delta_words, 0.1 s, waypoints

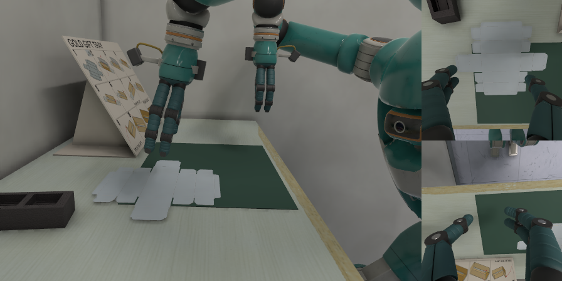R 128 111 804, 0 100 0, 0 0 -100, 55, tips 0 -42 146, 12 30 147, -12 30 147. L -70 133 536, -17 99 0, 7 1 100, 120, tips 0 69 146, 12 -68 146, -12 -68 146. Base. Camera 234, 1 25 97, 100 -3 0

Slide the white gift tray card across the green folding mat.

R right 0 tipaway 0 close 12t500506500i500491500m500491500 L left 15 down 17 away 12 tipleft 2 open 1t500500500i500500500m500500500
